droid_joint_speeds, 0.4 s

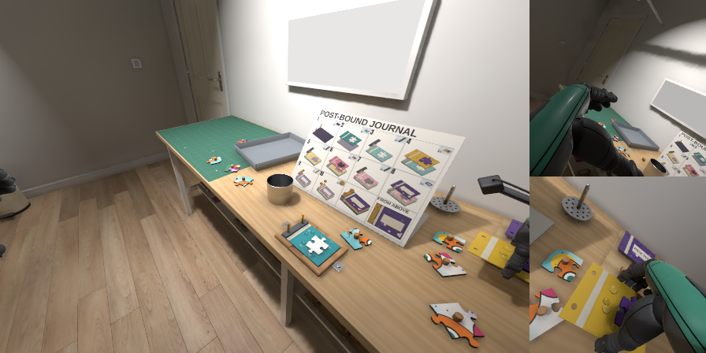R joints 97 82 -86 111 51 -79 80, 537 -436 81, 1 0 -100, 69 -72 0, 84, tips 15 -3 125, 21 97 126, 4 97 125, -12 97 121, -27 93 108. L joints -10 12 70 140 104 -56 26, 364 393 286, 69 -71 -14, -69 -60 -41, 96, tips 15 12 123, 21 -106 124, 4 -106 125, -13 -107 122, -28 -104 102. Torso joints 151. Base. Head 8 17. Camera 206 12 452, 85 13 -52, 13 -99 -3

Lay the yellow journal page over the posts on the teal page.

[0.22, -0.20, -0.21, 0.55, -0.01, -0.46, 0.60, 0.27, 0.000, 0.000, 0.000, 0.000, 0.000, 0.000, 0.000, 0.000, 0.000, 0.000, 0.000, 0.000, 0.000, 0.000, 0.000, 0.00, 0.01, 0.00, 0.00, 0.00, 0.00, 0.01, 0.00, 0.000, 0.000, 0.000, 0.000, 0.000, 0.000, 0.000, 0.000, 0.000, 0.000, 0.000, 0.000, 0.000, 0.000, 0.000, -0.002, 0.000, 0.000, 0.000, 0.00, 0.00]
